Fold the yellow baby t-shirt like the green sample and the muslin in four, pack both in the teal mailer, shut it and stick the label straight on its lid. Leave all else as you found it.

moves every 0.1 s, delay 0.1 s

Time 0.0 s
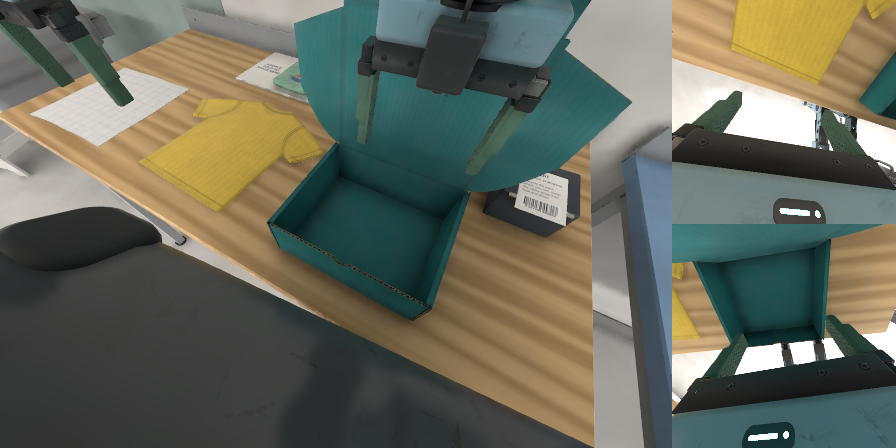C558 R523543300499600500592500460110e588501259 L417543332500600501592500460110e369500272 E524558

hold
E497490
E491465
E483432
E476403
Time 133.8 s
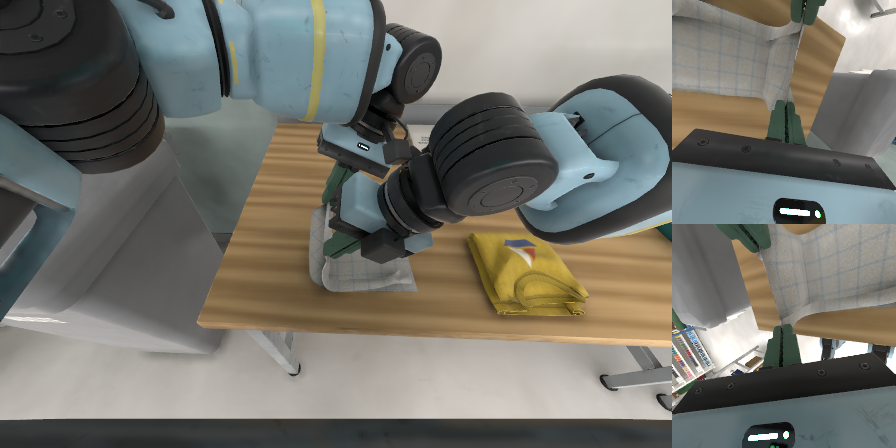C550 R499569296443581514582558501002e607537286 L499569322456588482411455499002e457512290 E500550

hold
hold
L500500500500500501500
hold
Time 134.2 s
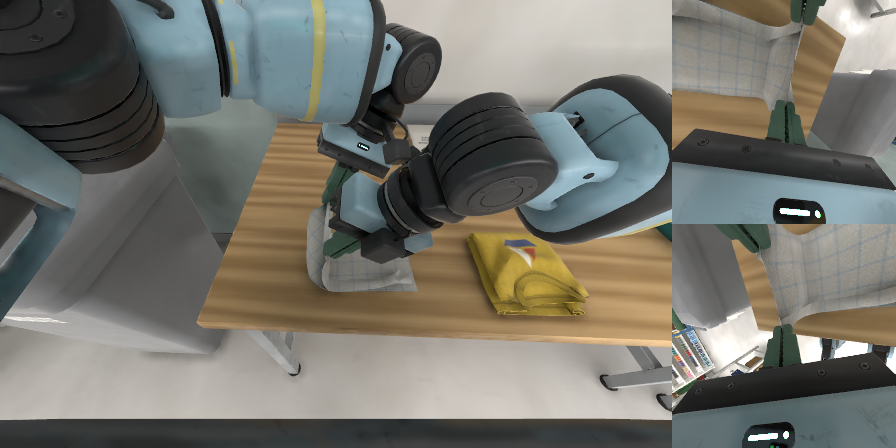C550 R499569296443581514582558501002e607537286 L499569322456588482411455499002e458512290 E500550

hold
hold
hold
hold
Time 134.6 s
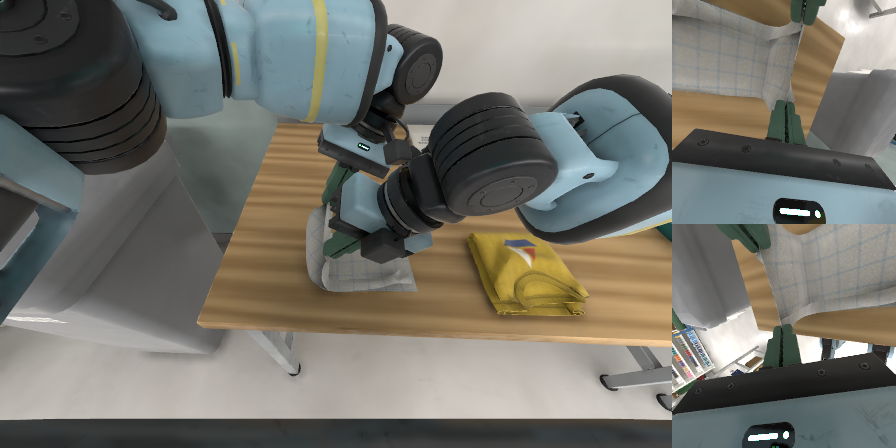C550 R499569296443581514582558501002e607537286 L499569322455588482411454499002e458512290 E500550

hold
hold
hold
hold
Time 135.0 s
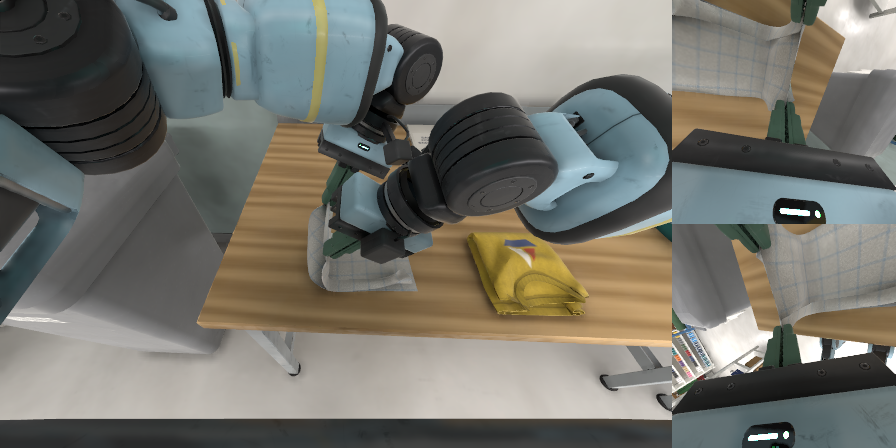C550 R499569296443581514582557501002e607537286 L499569322455588482411454499002e458512290 E500550

hold
R499500500 L499500501
R498500500 L498500501 B500498500
R497500500 L497500500 B500497500
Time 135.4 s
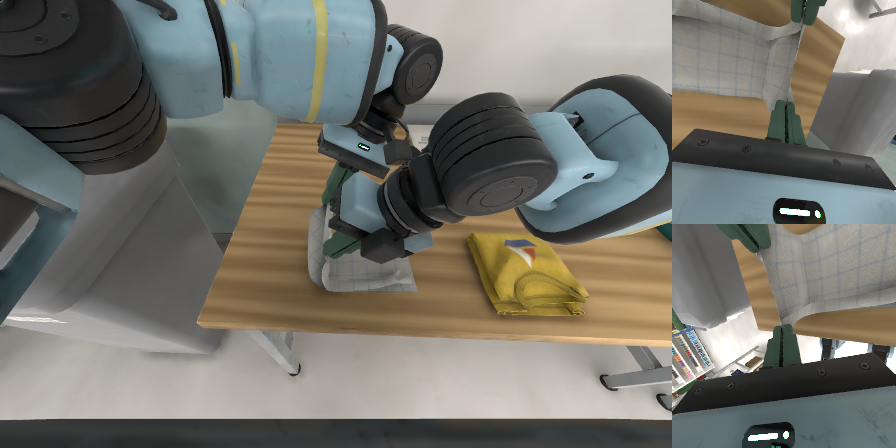C550 R499569296443581514582558501002e607537287 L499569322455588482411454499002e458512290 E500550

R496500500 L496500500 B500496500
R495500500 L495500500 B500495500
R493500499 L493500500 B500493500
R492500499 L493500499 B501492500
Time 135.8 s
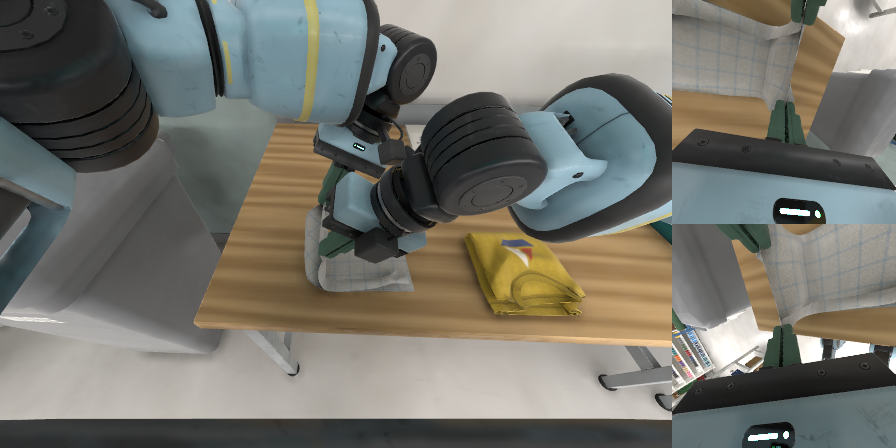C550 R497569296443581514582557501002e605537287 L497569322455588482411454499002e456512291 E500550

R492500500 L492499499 B501491500
R491500500 L490500500 B500491500
R489500499 L489500500 B500490500
R488500499 L488500499 B500489500
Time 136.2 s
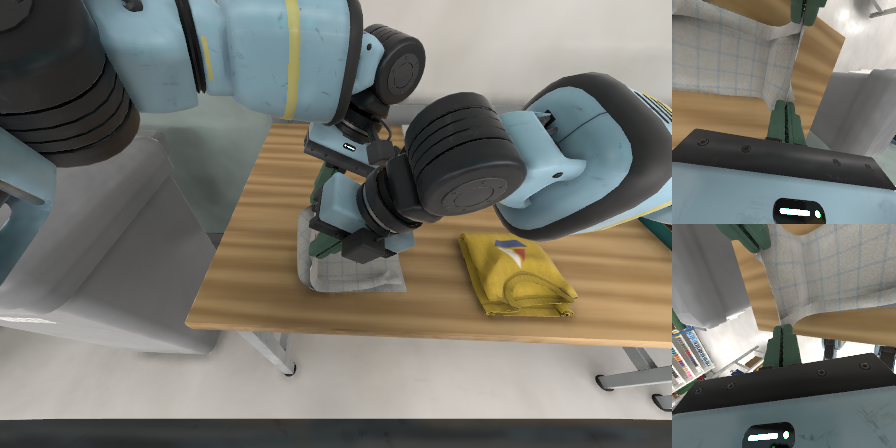C550 R493569296443581514582557501002e600537290 L493569321455588482411454499002e451511291 E500550

R488500500 L488500499 B501487500
R487500500 L487500499500500500500 B501487500
R486499500 L487500499 B501486500
R485499499 L485500499e486495499 B500486500
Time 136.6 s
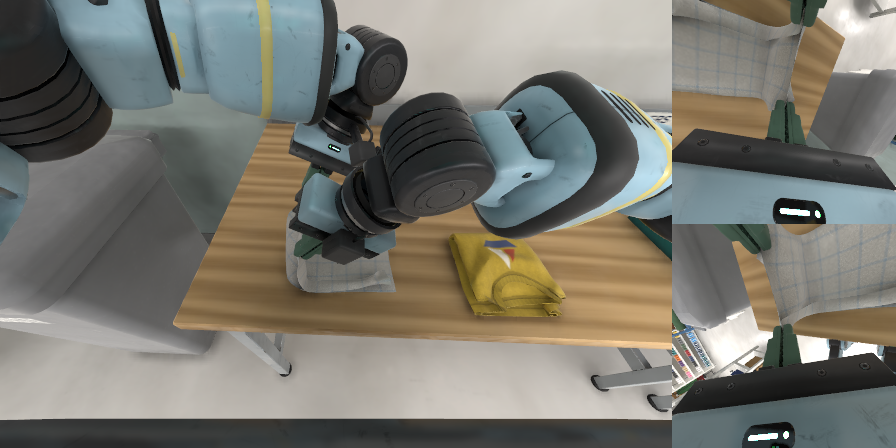C550 R487569296443581514582557501002e595537292 L487569321455588482411454499002e445510292 E500550

R485500499500500500500 L485500499e487495499 B500485500
R485500499 L485500499e486496499 B501484500
R484500499 L484500499e485497499 B501484500
R484500500 L483500500e485496498 B501484500
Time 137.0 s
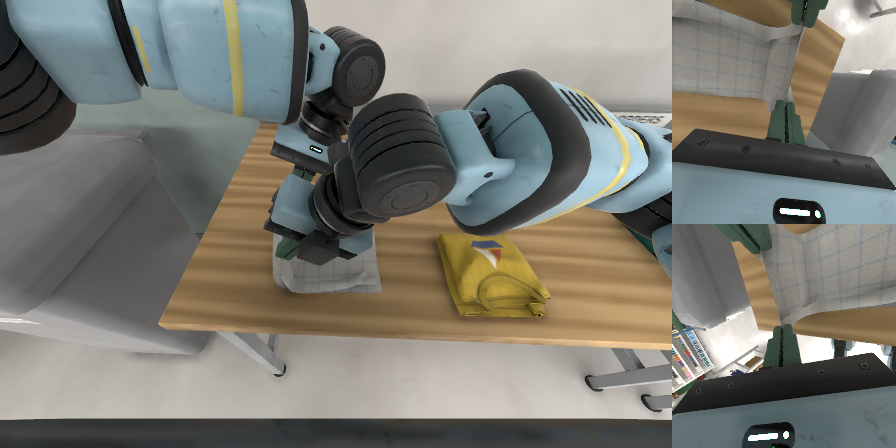C550 R481570295443581514582557501002e589536294 L481569321455588483411455499002e440509291 E500550

R483500499 L482500499 B501483499
R483499499e484497504 L483500498 B500483499
R483500500e483495503 L484500499 B500483500
R483500499 L483500499 B501483500
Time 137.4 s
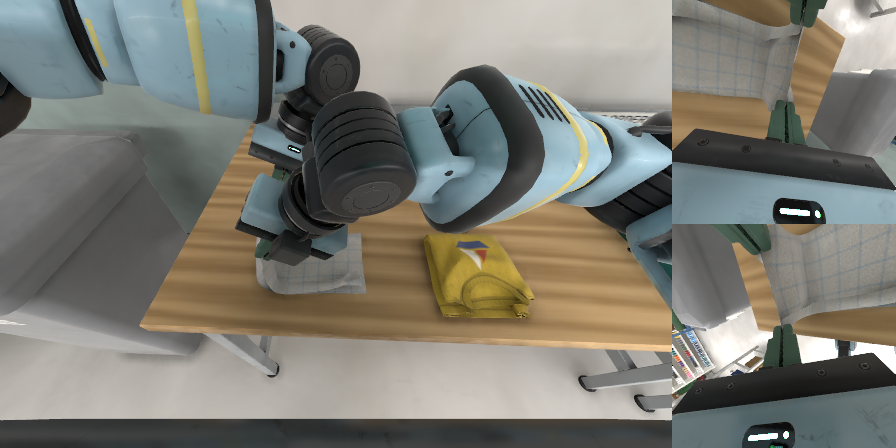C550 R473569295443581513582557500002e580534296 L473569320455588482411454499002e432506290 E500550

R483500499 L483499499 B501483500
R483501500 L483501499 B501483500
R484499500 L484500499 B501483500
R484499499 L484500499 B501484500
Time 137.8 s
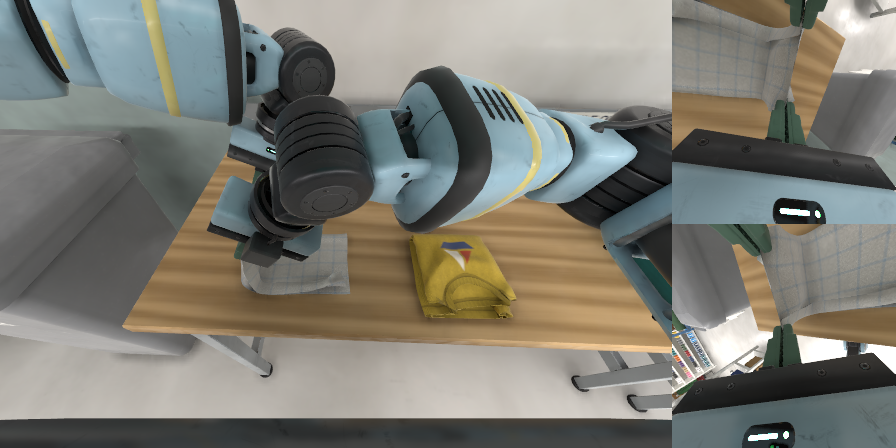C550 R466570295443581513582557501002e573535297 L466569320455588483411454499002e425507289 E500550

R484500499 L484500499 B500484500
R484500499 L484500499 B500485500
R485500499 L485500499e490497496 B501485500
R486500499 L486500500 B501486500
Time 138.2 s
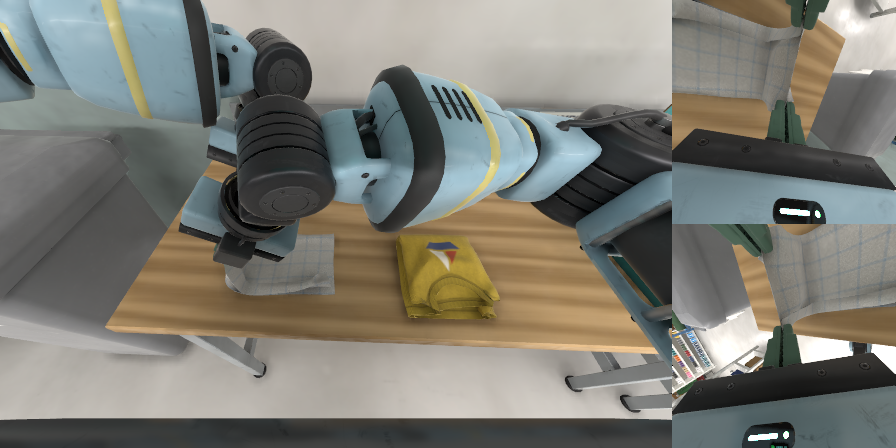C550 R459570294443581513582557501002e566535298 L459569320455588483411454499002e419506288 E500550

R487500500 L487500500 B500486500
R487499500e487495499 L487500499 B500487500
R488499499 L488500498 B501488500
R489500500 L489500499 B501489500
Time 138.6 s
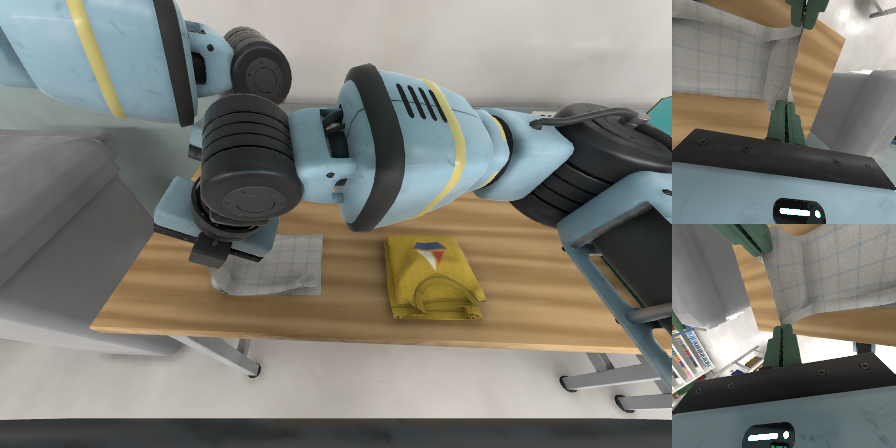C550 R453569294443581514582557501002e560534298 L453569320455588483411454499002e415506286 E500550

R490502500 L490501501 B500490500
R491500500 L491500500 B500491500
R492500499 L492499499 B500492500
R493500499 L493500499 B500493500
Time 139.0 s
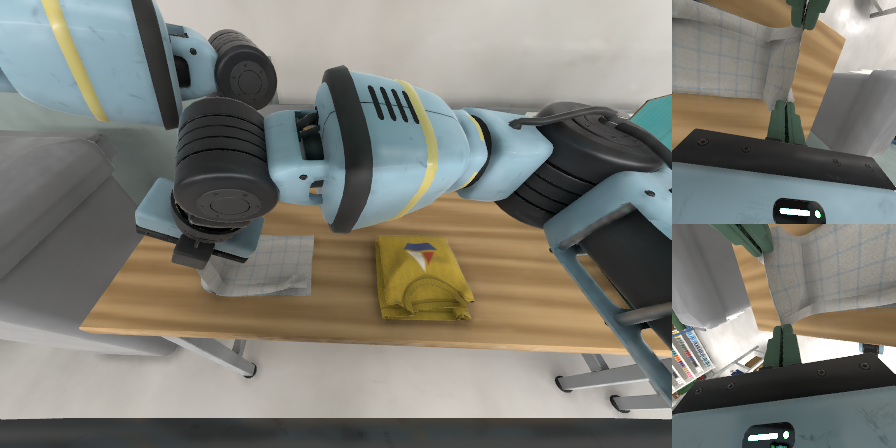C550 R449570294443581513582557501002e556534297 L449569320455588483411454499002e411506285 E500550

R495500500 L494500500 B501494500
R496500500 L496500500 B501496500
R496500500 L497500500 B500497500
B500498500
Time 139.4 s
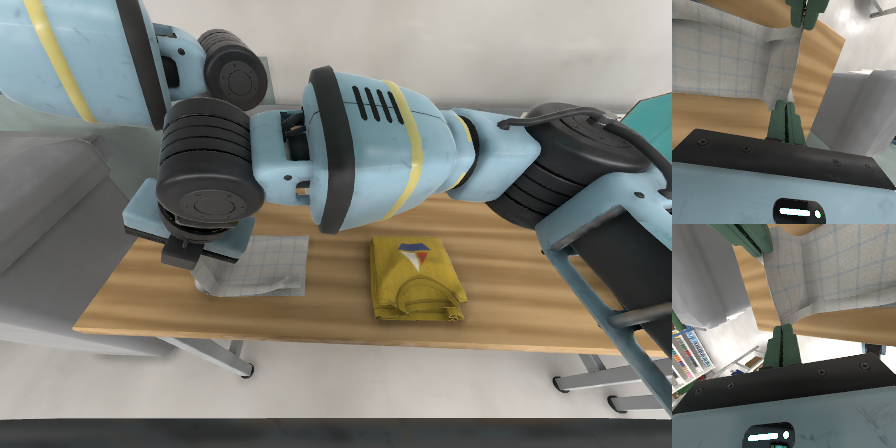C550 R447570294443581513582557500002e554534297 L447569320455588483411454499002e409506284 E500550

hold
L500500500
hold
L499500500
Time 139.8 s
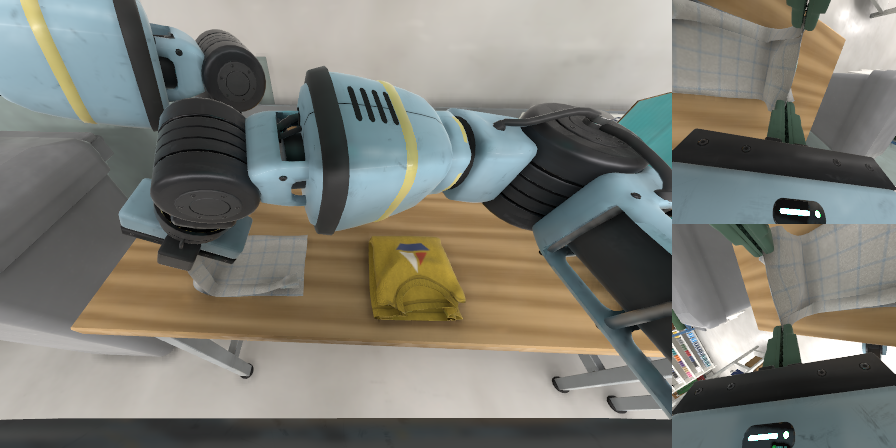C550 R446570294443581513582557501002e554534297 L446569319455588483411454499002e409506284 E500550

hold
hold
hold
R502502500500500501500 L502502500500500501500e504505502
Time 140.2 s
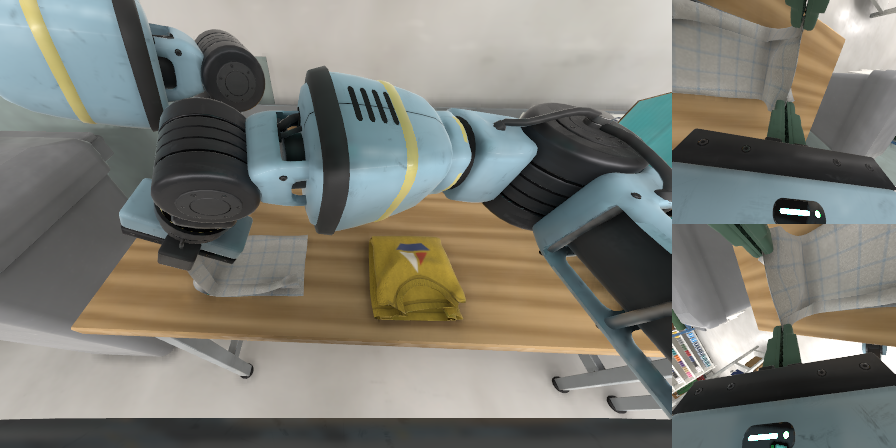C550 R446570294443581514582557501002e554534297 L446569319455588483411454499002e409506284 E500550

R505504500500500503500 L505504500500500503500
R511507500500500506500 L510507500500500506500
R515509500500500508500 L515509501500500508500
R518514499500500510500 L518514501499500509500
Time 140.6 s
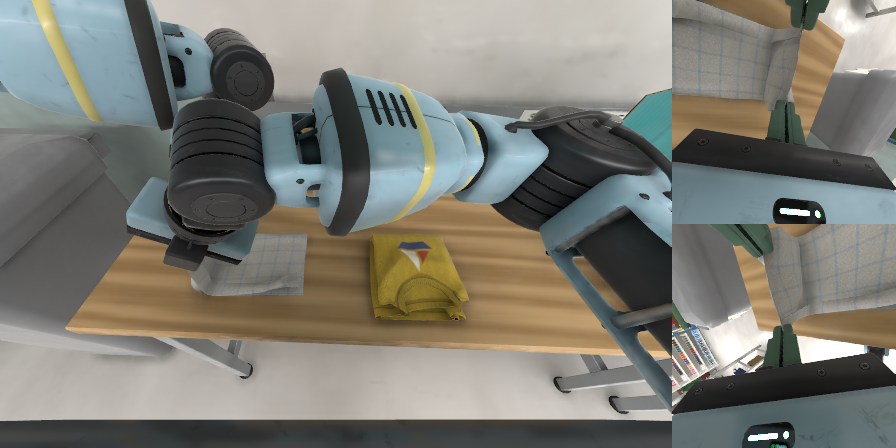C550 R450570293438578514578562500002e561538297 L449570319450585483414449499002e415507287 E500550

R518515500500500510500 L519515501500500510500
R519516500500499509500 L519516501500500510500
R519516499500499509500 L519517501500500509500
R518517499500500508500e530522493 L518517500500500508500e532511507
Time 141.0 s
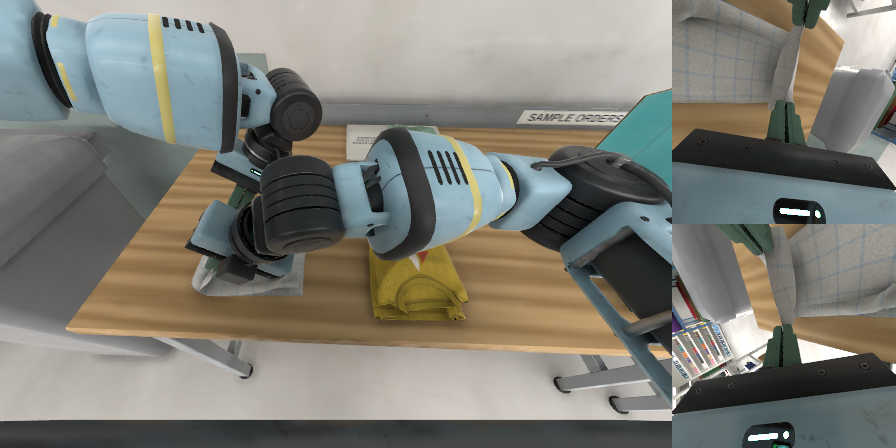C550 R458577294428568513569572501002e575549296 L457576319438577482422437499002e429512292 E500550

R518517499499500507500 L517517500500501507500e532510506
R516516499499500506500 L516515500500501507500e528513505
R515515499500500505500 L515515500500500506500e525514504
R513512500500500504500 L513513500500500505500e522513503
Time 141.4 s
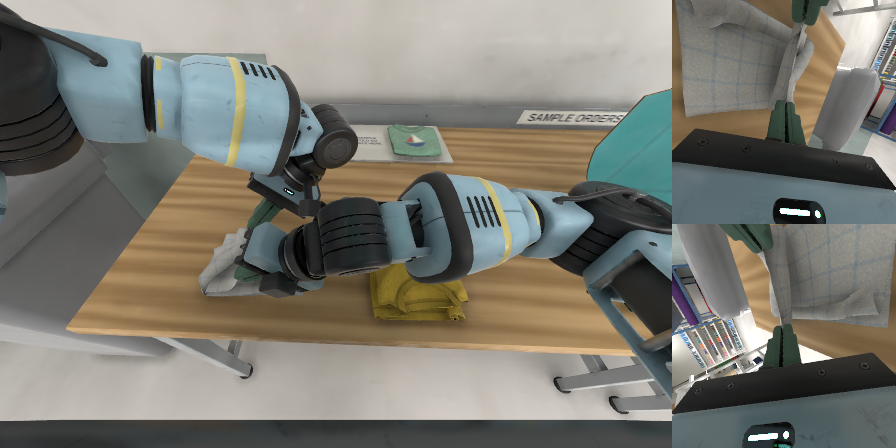C550 R465584293422561513561579500002e586558293 L465583319430569482429429500002e442517294 E500550

R511510500 L511511500500500504500
R509509500500500502500 L509508501500500503500
R508507500 L507507501500500502500
R506504500500500501500 L505505500
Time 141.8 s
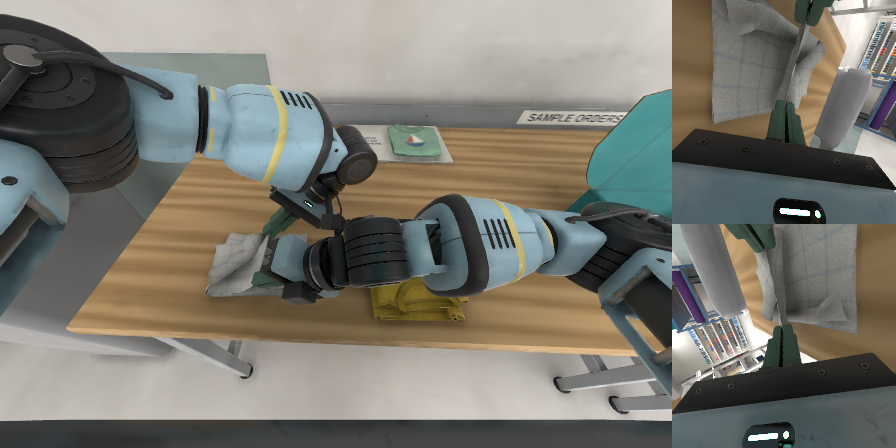C550 R470588294419558513558581500002e592562290 L470588320427566482433425499002e448522295 E500550

R503502500 L503503500500501501500
hold
hold
hold
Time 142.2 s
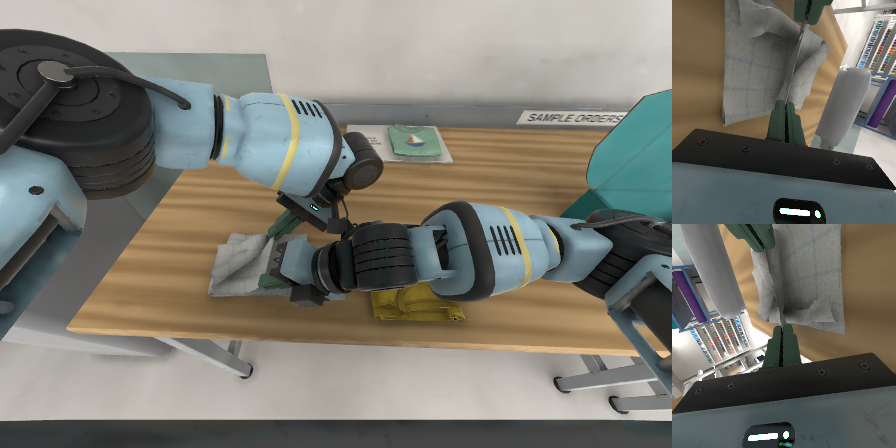C550 R471589294419557514558582501002e593562289 L471589320426565482434425500002e449523295 E500550

hold
R501501500 L502500500
R503501500 L503501500
R505502500 L505502500
R506502501 L507502501
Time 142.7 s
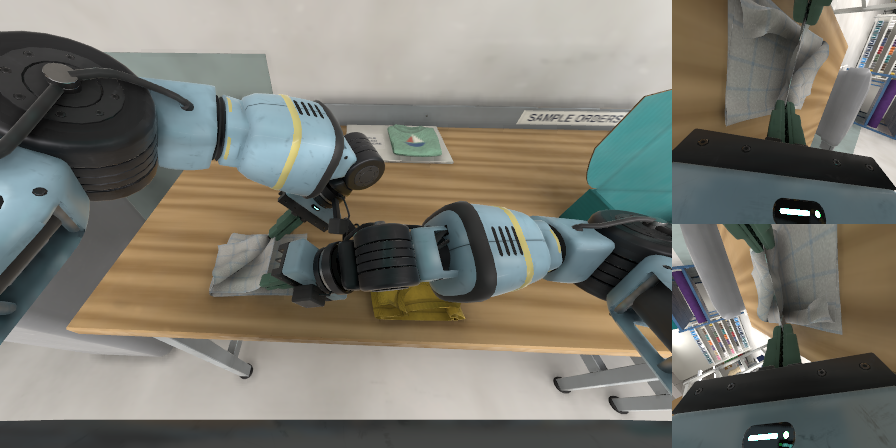C550 R472590294419557514558582501002e594562289 L472590320426565482434425500002e450523295 E500550

R507503501500500499500 L508503501
R508503500 L508503501
R507503500 L508503501
R507503500 L508503500
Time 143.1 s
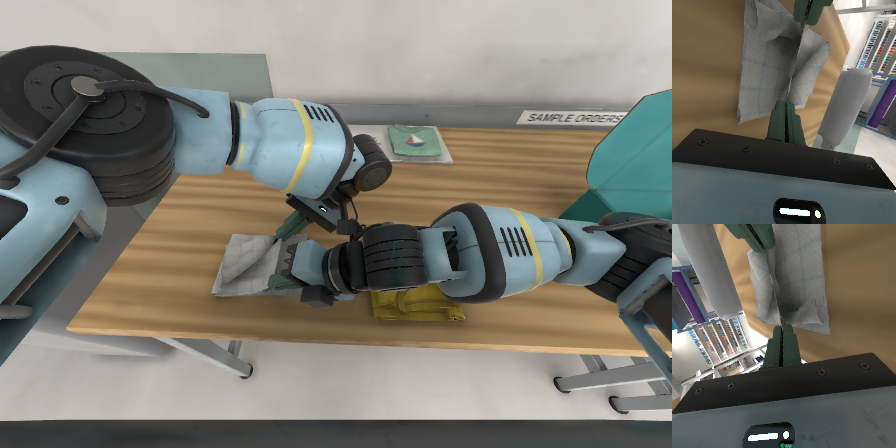C550 R475591294420558514558581501002e597562288 L476591320426565482434425500002e454525295 E500550

R507502501500500499500 L507503500
R506502501 L507504501
R505502501500499499500 L507504501500500499500
R505503501 L506504500
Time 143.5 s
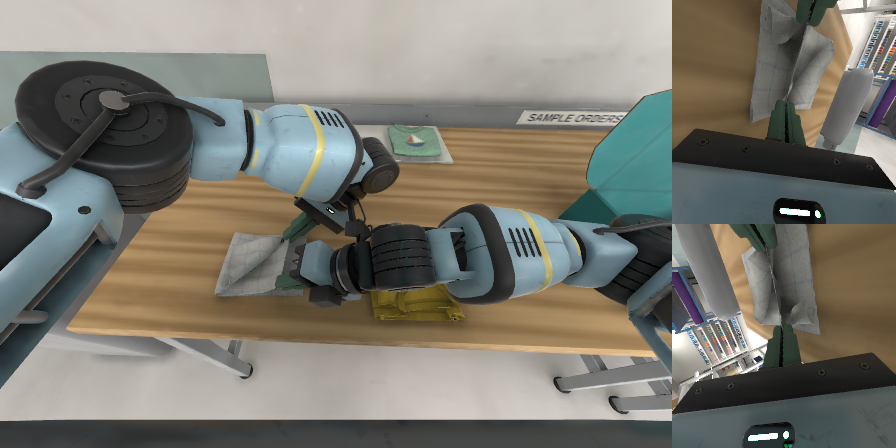C550 R478592294420559513559580501002e599562287 L479592320426565482434425500002e456527294 E500550

R505502501500500499500 L504502500
L502502501
R501500500 L501501501
hold
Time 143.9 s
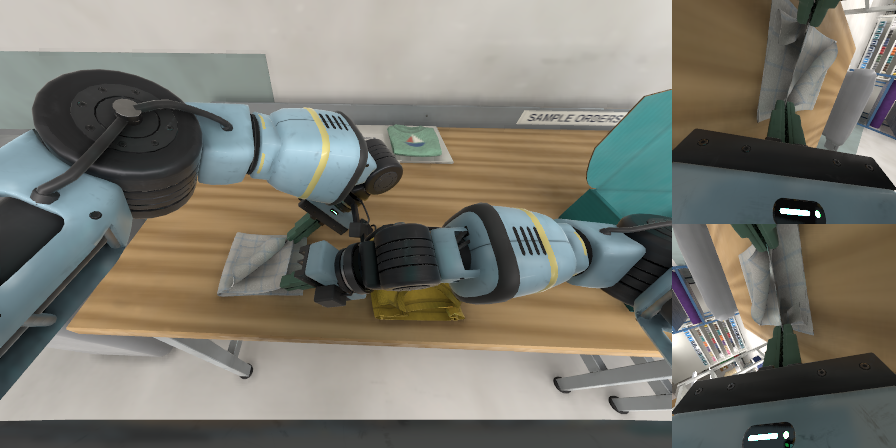C550 R479592295421560513560580501002e600561287 L480593320427566482433425500002e458528294 E500550

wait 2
R502500499 L502499500501500499500
R504500499 L504499500501500498500
R506500499500500499500 L506499500500500497500e502496499
R507500498 L507500500
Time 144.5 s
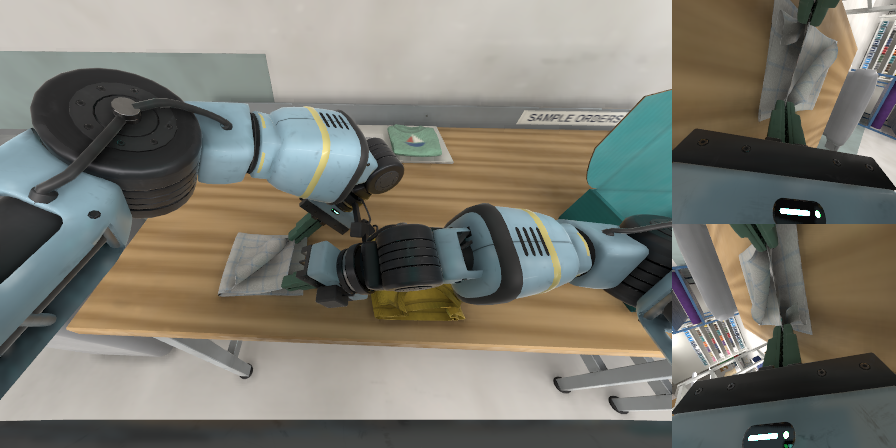C550 R480592294421560513560580501002e602561286 L481593320428567482432427499002e458528294 E500550

R508500498500500499500 L508500500500500498500
R507501499499500499510 L507501500500500498510
R504500500500500500508 L504500501500500498508
R502499500500500500506 L502499501500500499509
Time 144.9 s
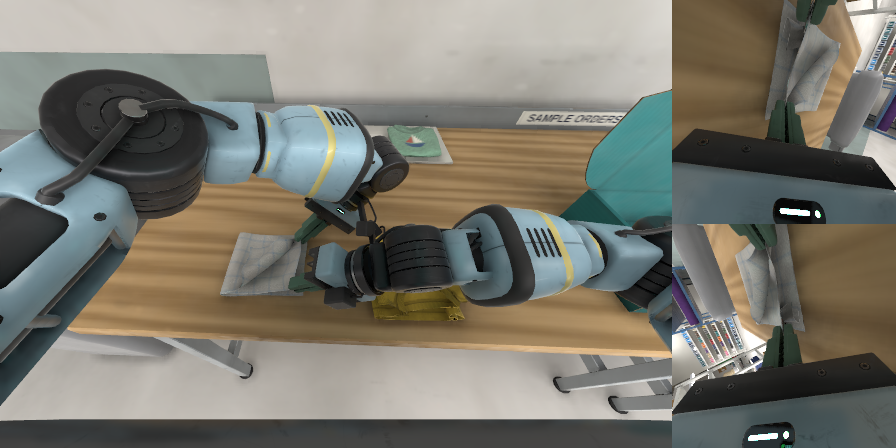C550 R483593294422561513562579500012e604560285 L484593320430569482430429500012e459528294 E500550

R503498500 L503498500500500499500
R505497500 L505497500500500498507
R507497500500500499500e506491500 L507497500500500497500
R509496500500500498504 L508497500500500496500
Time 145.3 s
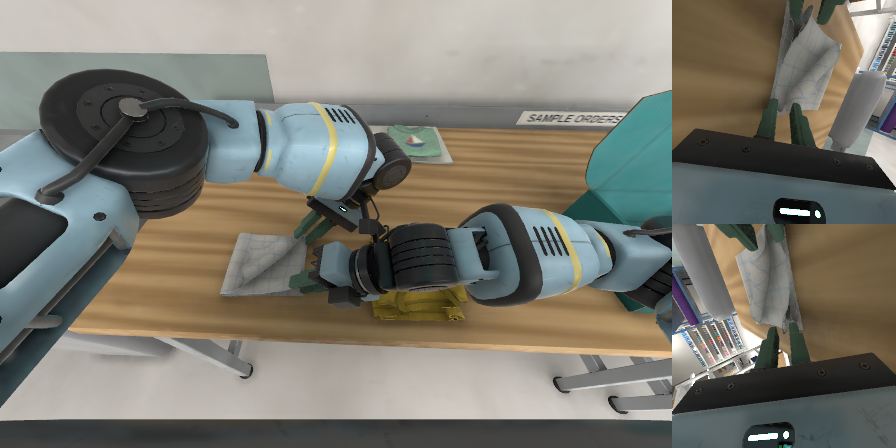C550 R485592294422561513562579500016e606558284 L486592320432571482428431500018e459528294 E500550

R512495500500500497500 L510496500500500494500
R515493500500500495500 L512495500500500493504
R516489499500500493500 L513492501500500491500
R515486499500500492500 L512489501501499490500e493488499
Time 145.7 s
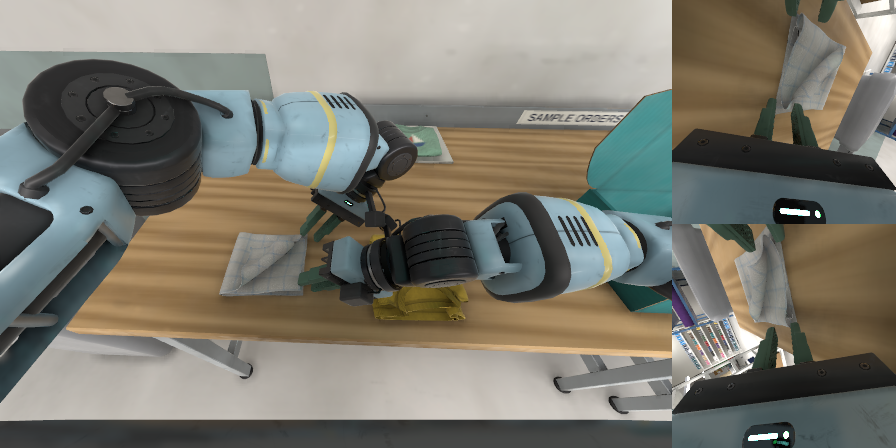C550 R491589294426566513566575500020e609552284 L490590320439577482422438500022e458526294 E500550

R510489499500499494500 L507490501501499492500
R505493498500498496503 L502492501501499495500
R504493498500498495500 L497491503502498495500
R505490497499497493500 L495487504503497493500
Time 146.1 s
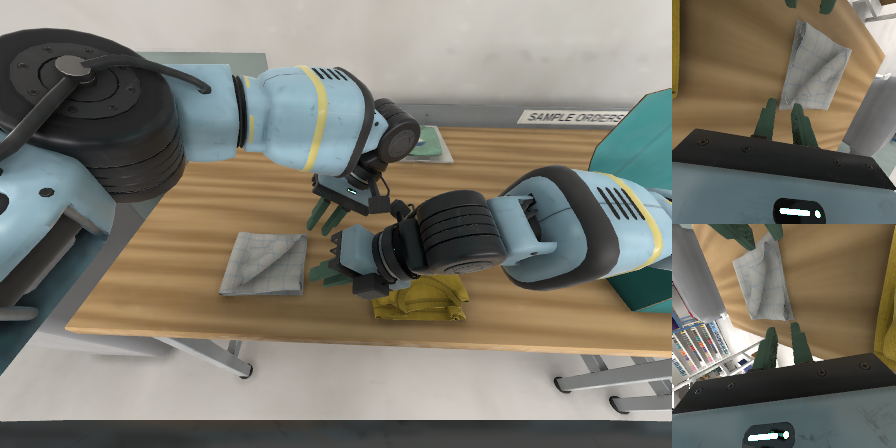C550 R495584293431572512572569502023e610545284 L493585321448583483416446498022e454521293 E500550

R508486496499495491500 L491482506504495490500
R510484496499494490500e497474502 L489479506505495487500
R511483496499494489500 L486479506506494486500
R511483497499493487500 L483481506506493486500
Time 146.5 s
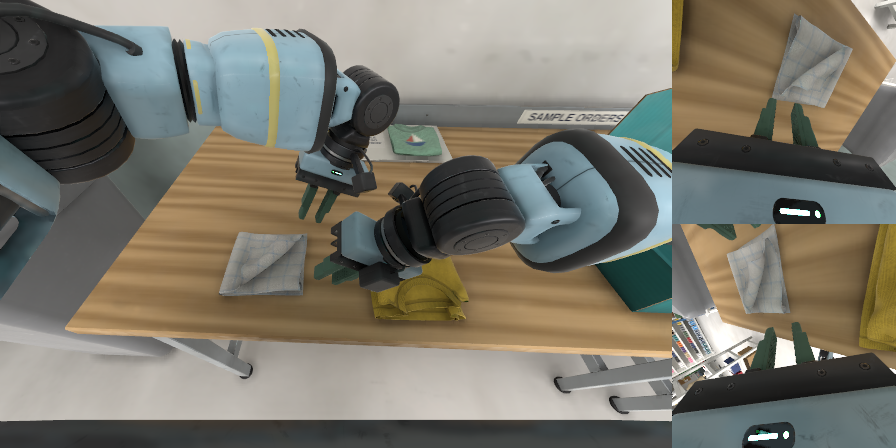C550 R498578291441580507580559506023e608536285 L488578323463592486408461489022e439514293 E500550

R512485497499493487500 L479484505505491488500
R513485498499493487500 L476485505505489491503e461489491
R513486499500492488500 L474487503505487494500e464491490
R512486501502490490500 L470488503504485495500e464492488
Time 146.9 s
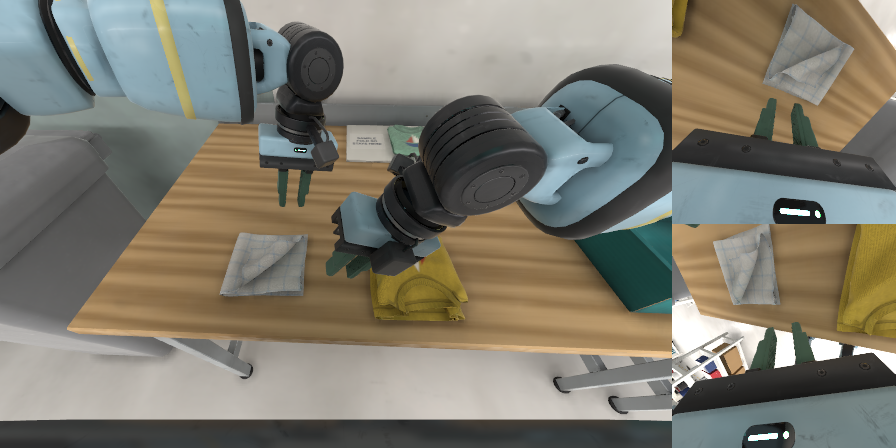C550 R504571290457590500589543515023e605527286 L479571326480597490406478473025e422509290 E500550

R512487503503490491500 L466489503504485495500
R513489503503490491503 L463490502504485495500
R513489504503489491500 L460490502504486495500
R512490506503489491500 L457492502504486496500e460498479
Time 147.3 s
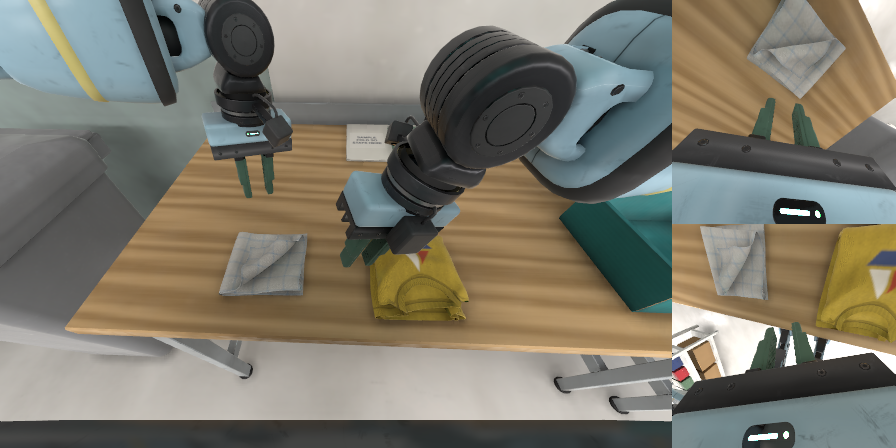C550 R509566291469595499590530531026e603522286 L464566327490599494414488451025e404508283 E500550

R512491507503490492500 L456494501503486496500e461500477
R512492507503490492500 L456495500503487496500e463502476
R510494506502492493500 L462498499503489496500
R507496505502494494500 L470499500503491497500
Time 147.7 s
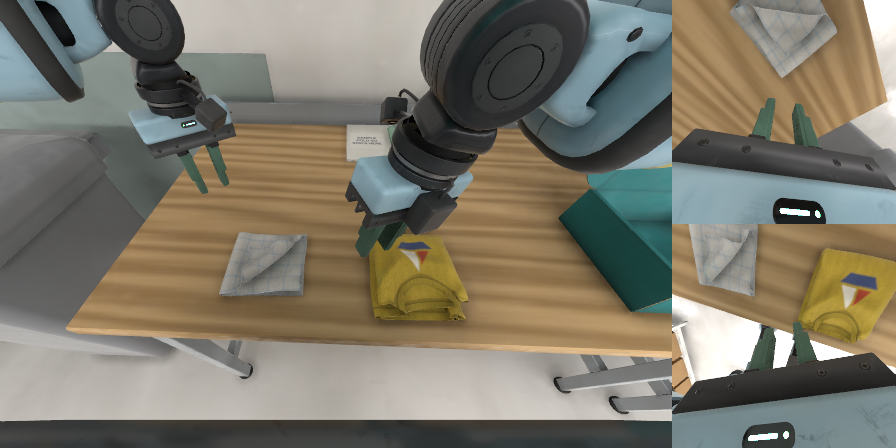C550 R515562294481598499587517546026e601519286 L445564327497600498424497435025e389509273 E500550

R506498504501496496500 L479500500501494499500e483511490
R504499502501497498500 L487499500500497499500e489511495
R502499501 L494500500e495506498
Le498502499
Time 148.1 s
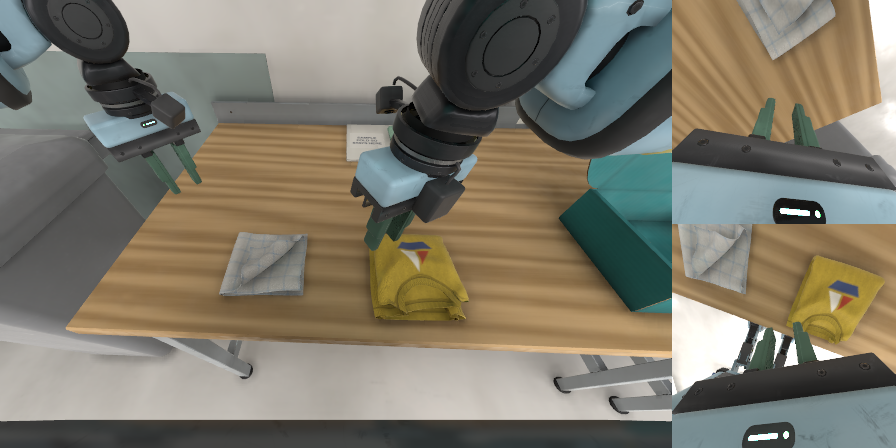C550 R517561295486599500585512551026e601518286 L436563327501600500430500429025e383513270 E500550

hold
hold
R498501502500499500500 L500500500500499500500
R496501503500497500500 L500500500500497500500
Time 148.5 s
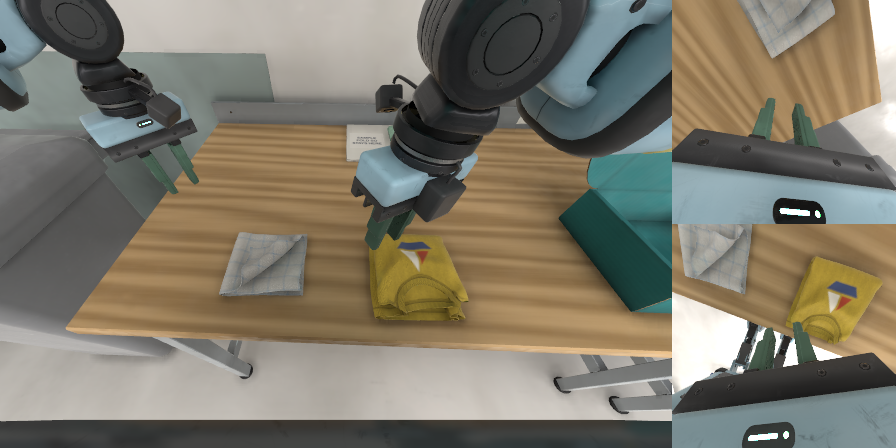C550 R517561295486599500585512551026e600518286 L436563327500600500430500429025e383513270 E500550

R494501506500494500500 L501500499500494500500
R491501509501492500503 L501501499499492499503
R487503512501488500500 L502503498498490499500
R483505514501485500500e483503508 L503504498498487499503
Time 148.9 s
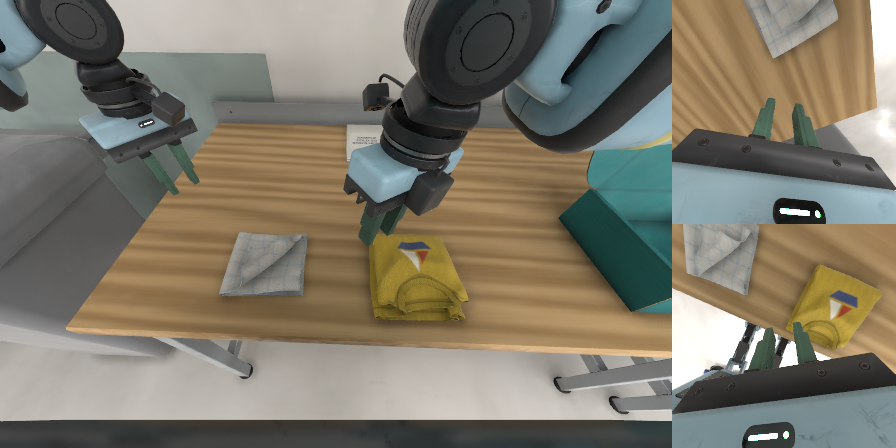C550 R513561298486599499579512560029e596519289 L437564327501600499437500422028e383513270 E500550

R482507516502484501500 L505506498498485498500
R481508516502483501500 L506508498498485498500
R481511516501483500500 L507510497498485498500
R481512516502483500503 L508511497498485498500
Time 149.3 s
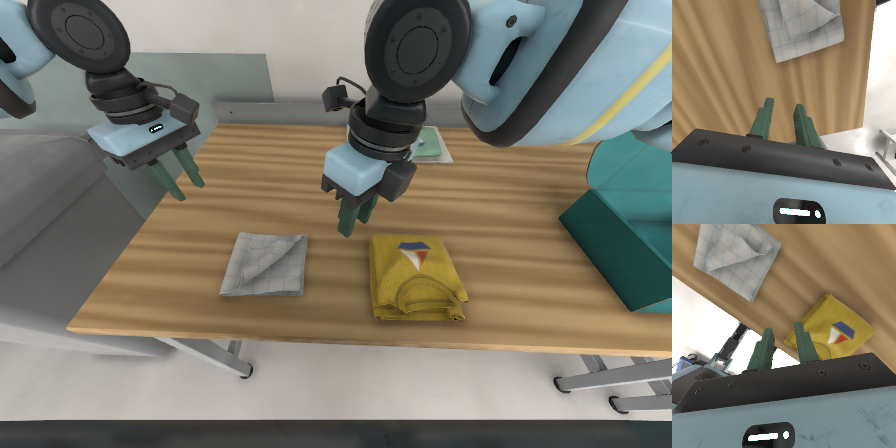C550 R505565305486599497562511578029e587522293 L439567326504600497456499410029e383514270 E500550

R481514516502483501500 L509512497497484498503e502501502
R481515515502482501500 L510513497497484498504e503501503
R481517514502482501500 L510514498498484499500e502503503
R480518514502483500500 L510516497498485498500e501504503
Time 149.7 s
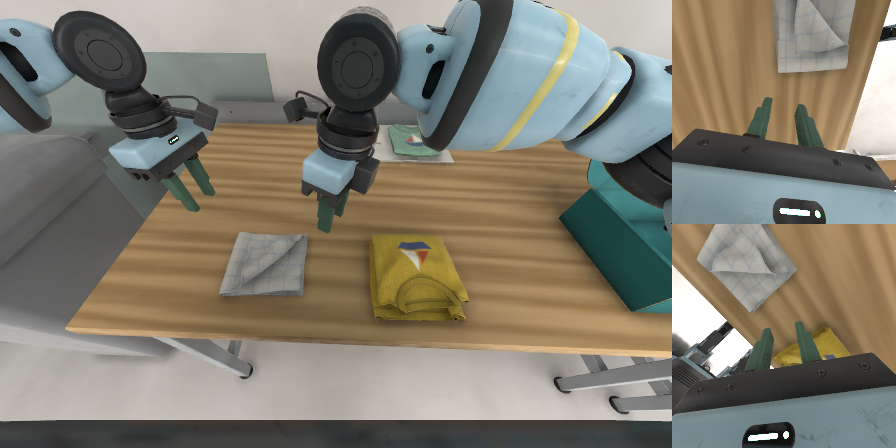C550 R497570312486599496539509592032e578527295 L443572324508600495478497402033e384515271 E500550

R480519514501483500500 L511517497498485498500
R481520514501483501503 L511518497498485498500
R482524513501485501500 L512522497498490498500
R483527511501488501500 L513525498
